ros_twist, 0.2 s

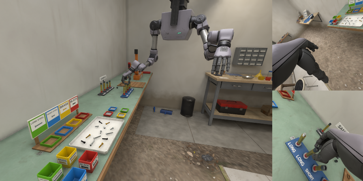R 392 -355 114, 0 0 -100, 71 -71 0, 24, tips 15 27 124, 22 66 125, 5 66 125, -11 40 66, -27 38 59. L 592 425 353, 0 0 -100, -100 0 0, 96, tips 15 12 123, 26 -105 124, 5 -106 125, -16 -106 122, -40 -102 103. Base. Camera 1463 430 464, -81 -50 -31, -53 85 2

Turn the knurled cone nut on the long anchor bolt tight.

right_twist: {linear: {x: 0.001, y: -0.007, z: 0.001}, angular: {x: 0.00, y: 0.00, z: 0.00}}
right_gripper: {position: 0.014}
right_thumb: {thumb_x: 0.000, thumb_y: 0.034, thumb_z: 0.000}
right_index: {index_x: -0.005, index_y: -0.023, index_z: 0.000}
right_middle: {middle_x: 0.000, middle_y: -0.021, middle_z: 0.000}
right_ring: {ring_x: 0.000, ring_y: 0.000, ring_z: 0.000}
right_little: {little_x: 0.000, little_y: 0.000, little_z: 0.000}
left_twist: {linear: {x: 0.000, y: 0.000, z: 0.000}, angular: {x: 0.00, y: 0.00, z: 0.00}}
left_gripper: {position: 0.096}
left_thumb: {thumb_x: 0.000, thumb_y: 0.000, thumb_z: 0.000}
left_index: {index_x: 0.000, index_y: 0.000, index_z: 0.000}
left_middle: {middle_x: 0.000, middle_y: 0.000, middle_z: 0.000}
left_ring: {ring_x: 0.000, ring_y: 0.000, ring_z: 0.000}
left_little: {little_x: 0.000, little_y: 0.000, little_z: 0.000}
cmd_vel: {linear: {x: 0.000, y: 0.000}, angular: {z: 0.00}}
